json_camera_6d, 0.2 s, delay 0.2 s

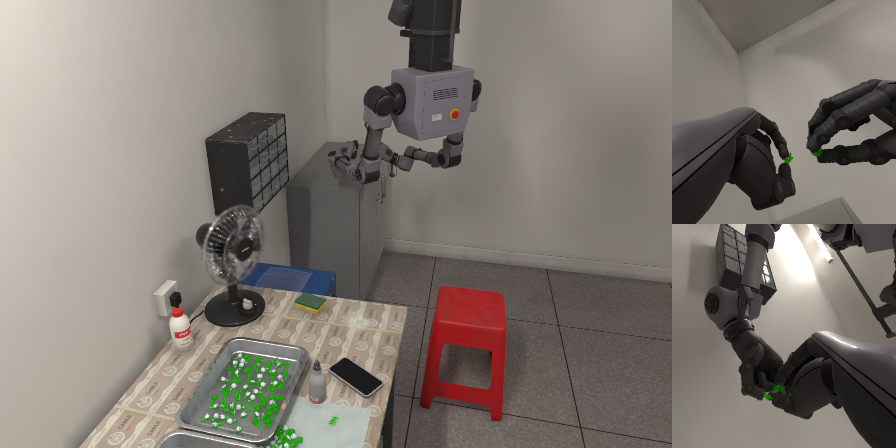R 156 -380 2631, -90 -21 38, -30 -35 -89, 8, tips 14 33 125, 21 57 126, 5 55 125, -12 42 58, -28 39 52. L 108 -394 2658, 42 -9 90, 2 100 10, 0, tips 16 -34 108, 22 -54 110, 5 -44 71, -11 -41 63, -27 -38 56. Base. Camera 1797, -2 -90 -45
{"right": {"position": [0.156, -0.380, 2.631], "rotation": [-0.315, 0.916, -0.250, -0.297, -0.345, -0.890], "gripper": 0.008, "thumb": [0.014, 0.033, 0.125], "index": [0.021, 0.057, 0.126], "middle": [0.005, 0.055, 0.125], "ring": [-0.012, 0.042, 0.058], "little": [-0.028, 0.039, 0.052]}, "left": {"position": [0.108, -0.394, 2.658], "rotation": [0.908, 0.025, -0.418, 0.017, 0.995, 0.097], "gripper": 0.000, "thumb": [0.016, -0.034, 0.108], "index": [0.022, -0.054, 0.110], "middle": [0.005, -0.044, 0.071], "ring": [-0.011, -0.041, 0.063], "little": [-0.027, -0.038, 0.056]}, "base": [0.000, 0.000, 0.000]}

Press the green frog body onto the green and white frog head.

{"right": {"position": [0.142, -0.384, 2.636], "rotation": [-0.315, 0.916, -0.250, -0.297, -0.345, -0.890], "gripper": 0.000, "thumb": [0.017, 0.042, 0.123], "index": [0.020, 0.050, 0.124], "middle": [0.005, 0.053, 0.124], "ring": [-0.012, 0.042, 0.058], "little": [-0.027, 0.040, 0.052]}, "left": {"position": [0.108, -0.395, 2.658], "rotation": [0.908, 0.026, -0.418, 0.017, 0.995, 0.097], "gripper": 0.000, "thumb": [0.016, -0.035, 0.108], "index": [0.022, -0.052, 0.109], "middle": [0.005, -0.044, 0.071], "ring": [-0.011, -0.041, 0.063], "little": [-0.027, -0.038, 0.057]}, "base": [0.000, 0.000, 0.000]}
